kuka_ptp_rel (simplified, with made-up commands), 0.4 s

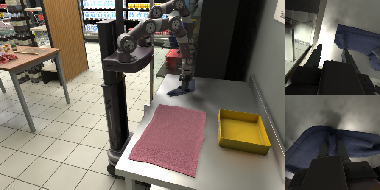R joints -35 57 19 84 0 20 60, 406 54 876, 0 0 -100, -43 -90 0, 29. L joints 15 32 27 105 0 16 -7, 398 277 962, 1 0 -100, 15 -99 0, 59. Torso joints 827. Base. Camera 521 -1278 1533, -28 83 -48, 95 31 -2

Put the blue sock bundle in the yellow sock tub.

R: PTP_REL {A1 -0.08, A2 -0.70, A3 -0.02, A4 0.45, A5 0.09, A6 0.24, A7 -0.08}
R: GRIP(9.9)
L: PTP_REL {A1 0.03, A2 -0.08, A3 0.04, A4 0.10, A5 0.04, A6 -0.09, A7 -0.07}
